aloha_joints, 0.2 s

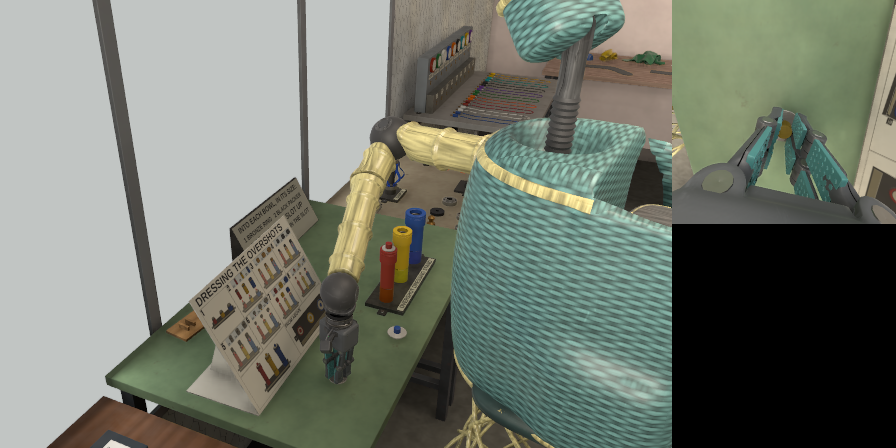R joints 86 16 59 122 -112 -66 27, 450 81 33, 1 0 -100, 100 -9 1, 15. Torso joints 830. Base. Camera -237 1031 1064, 52 -71 -47, -81 -59 0
[1.505, 0.271, 1.032, 2.128, -1.956, -1.150, 0.478, 0.14, 0.830, 0.000, 0.000, 0.000]

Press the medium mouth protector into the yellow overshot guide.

[1.506, 0.272, 1.032, 2.125, -1.952, -1.149, 0.474, 0.07, 0.830, 0.000, 0.000, 0.000]
